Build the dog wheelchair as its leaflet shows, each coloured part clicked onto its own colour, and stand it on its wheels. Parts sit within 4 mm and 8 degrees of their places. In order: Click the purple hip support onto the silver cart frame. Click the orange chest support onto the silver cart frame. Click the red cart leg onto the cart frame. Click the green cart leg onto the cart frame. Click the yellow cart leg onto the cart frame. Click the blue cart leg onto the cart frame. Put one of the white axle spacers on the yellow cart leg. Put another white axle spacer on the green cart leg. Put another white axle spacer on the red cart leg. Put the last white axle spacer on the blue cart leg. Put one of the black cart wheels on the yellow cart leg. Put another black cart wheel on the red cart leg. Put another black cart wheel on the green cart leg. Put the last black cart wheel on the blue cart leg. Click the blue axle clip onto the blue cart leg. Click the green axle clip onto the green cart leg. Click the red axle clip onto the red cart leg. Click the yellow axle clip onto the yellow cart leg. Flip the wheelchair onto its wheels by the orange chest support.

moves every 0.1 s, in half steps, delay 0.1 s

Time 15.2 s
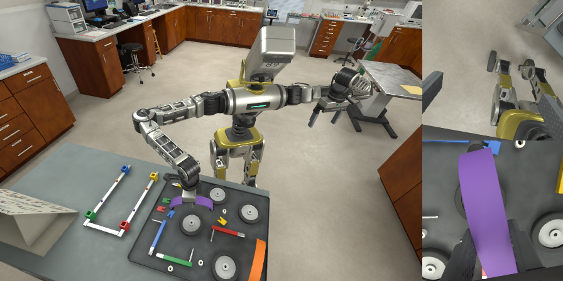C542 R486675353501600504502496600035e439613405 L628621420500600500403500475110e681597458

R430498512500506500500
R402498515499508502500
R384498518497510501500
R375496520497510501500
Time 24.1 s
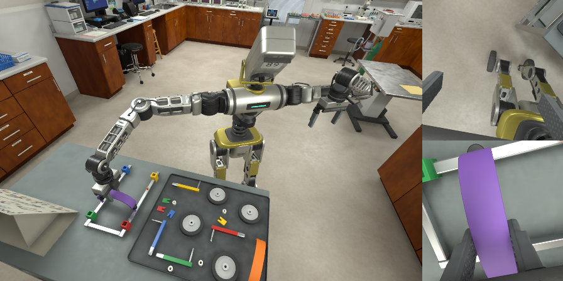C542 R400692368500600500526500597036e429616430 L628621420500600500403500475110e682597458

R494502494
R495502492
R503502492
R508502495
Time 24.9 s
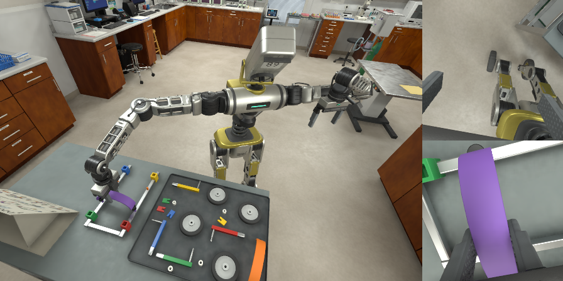C542 R400692366500600500526500597035e430616428 L629621420500600500403500475110e681597458

hold
R501498498
R501482498
R500460500
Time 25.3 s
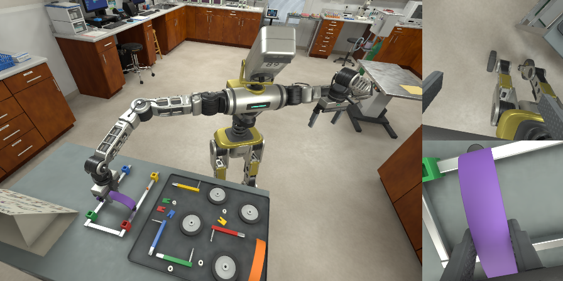C542 R400691366500600500526500597035e430616429 L628621420500600500403500475110e681597458

R502446501
R503450499e501506513
R500464500
R500480500
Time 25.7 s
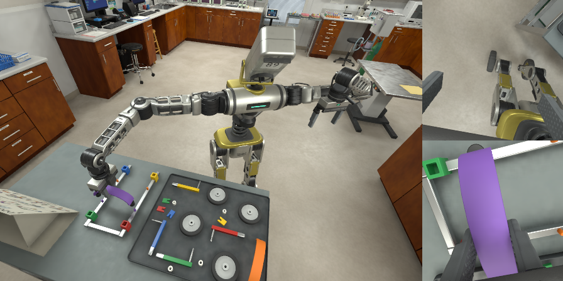C542 R400681366500600500526500597035e429617432 L628621420500600500403500475110e681597458

hold
hold
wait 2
R501510498
R503524499
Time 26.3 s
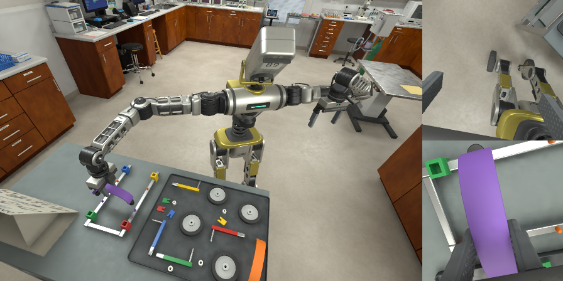C542 R400680366500600500526500597035e429616432 L628621420500600500403500475110e681597458

R503538499
R504544498
R503538499
R500528500
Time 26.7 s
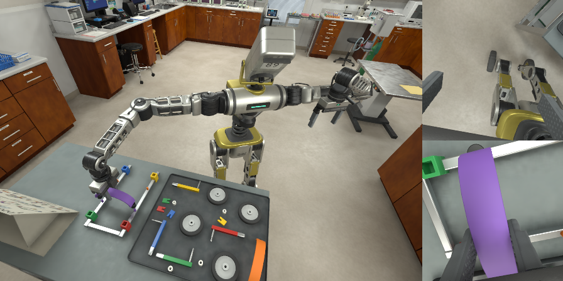C542 R401689366500600500526500597035e429616430 L628621420500600500403500475110e681597458

R500516500
R501506498
R500504500
R500508500
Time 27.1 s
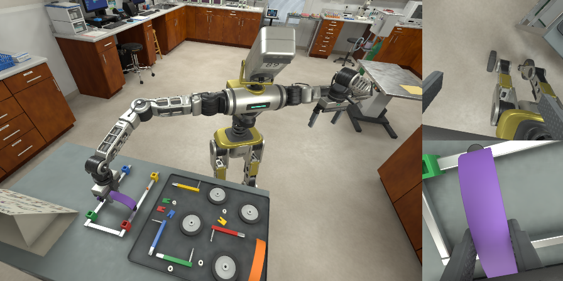C542 R401692366500600500526500597035e430617429 L628621420500600500403500475110e681597458

R500512500
R500512500
hold
hold
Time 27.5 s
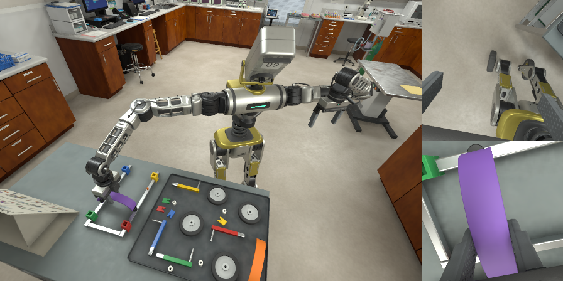C542 R401694366500600500526500597035e430617428 L628621420500600500403500475110e681597458

hold
hold
R500508500
R500516500
R500520500
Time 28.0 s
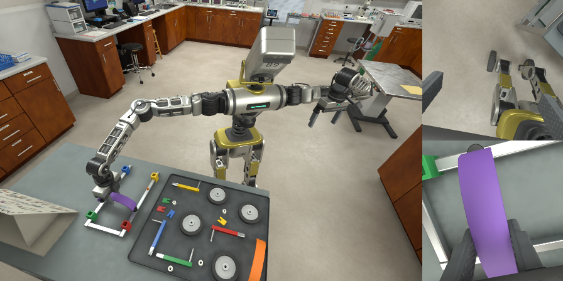C542 R401695366500600500526500597035e430617428 L628621420500600500403500475110e681597458

R500522500
R500530500
R500534500
R500534500
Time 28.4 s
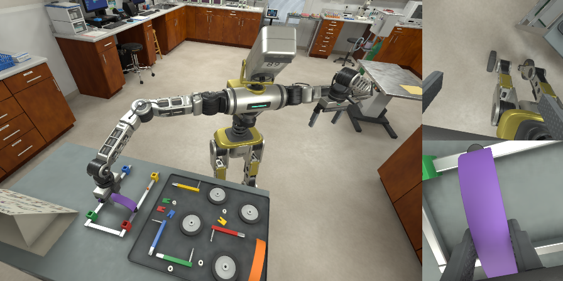C542 R401696366500600499526501597036e430616426 L629621420500600500403500475110e681597458

hold
R502524501
R502512501
R502502501
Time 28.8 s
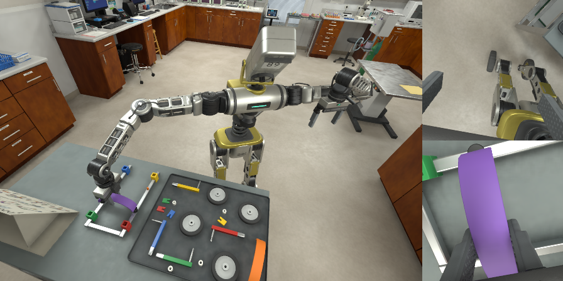C542 R401696366500600499526501597035e430617427 L628621420500600500403500475110e681597458

R502494501
R502492501
hold
hold
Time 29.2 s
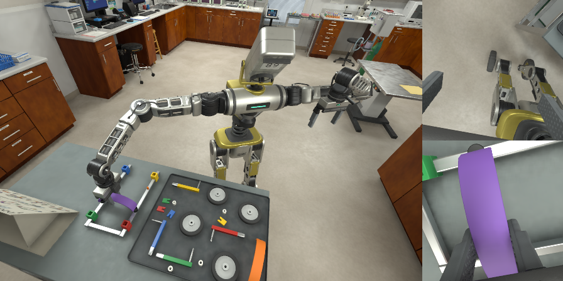C542 R401695366500600500526500597035e430617428 L628621420500600500403500475110e681597458

hold
R500502500
R500506500
hold
R500502500500500500517
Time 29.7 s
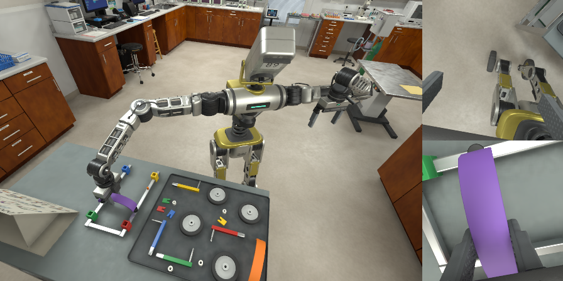C542 R401696366500600499526501597035e430616428 L628621420500600500403500475110e681597458

hold
hold
hold
R501498503
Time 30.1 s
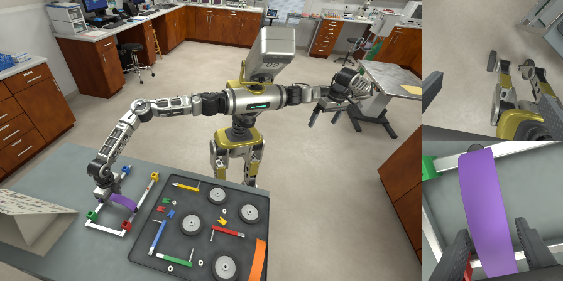C542 R401696366500600499526501597052e430617428 L628621420500600500403500475110e681597458

R500484500
R503466499
R516448494500496500500
R534438488501490503508
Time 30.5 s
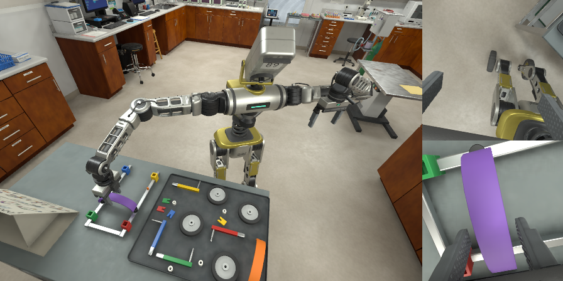C542 R402689366500600499525501597052e429616430 L628621420500600500403500475110e681597458

R569452473500480504500
R601476461497472505500
R620492454497466505500
R621498452498466506500
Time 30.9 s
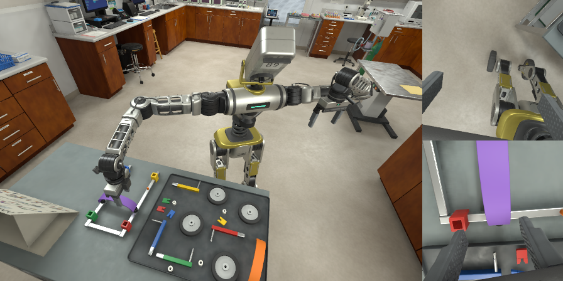C542 R422682358496600497505503600060e429615431 L628621420500600500403500475110e681597458

R621500452498466506500
R621500452497466505500
R621500452497466505500
R621502452497466505500e526492431 Le500500500
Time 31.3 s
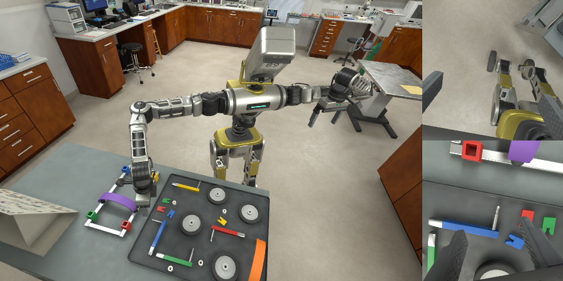C542 R449682348492600494479504598060e432616419 L628621420500600500403500475110e681597458

R621502452497466505500
R620500451497468505500
R620506454498468503500
R621504452497466505500
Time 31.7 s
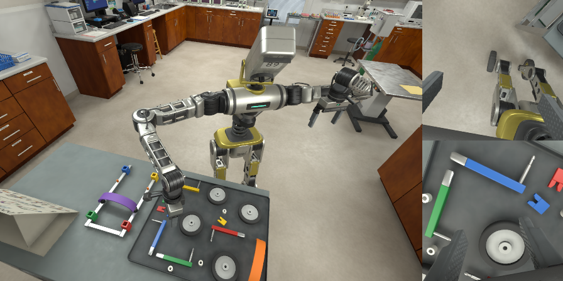C542 R475683337490599490456505589060e441614402 L628621420500600500403500475110e682597458

R621504452497466505500
R621506452497468505500e576496423
R620506451497468505500e587496425
R620506451497468505500e591500433
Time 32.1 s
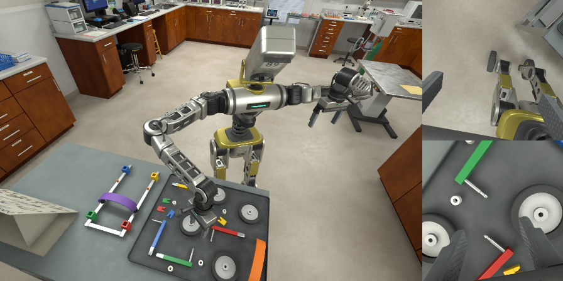C542 R502684326489598485435504576060e458613384 L628621420500600500403500475110e682597458

R621508452497466505500e598506440
R623510453497466505500e605506448
R622512455497468505500e610512459
R620512454497470505500
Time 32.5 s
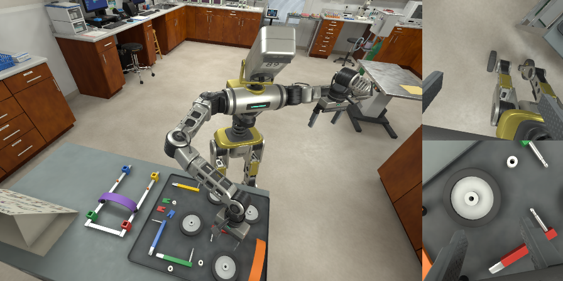C542 R528686316489597481418502557060e481615372 L628621420500600500403500475110e681597458

R614514457497470505500
R600516462497472505500
R571516472496480502500
R542516482497490501500
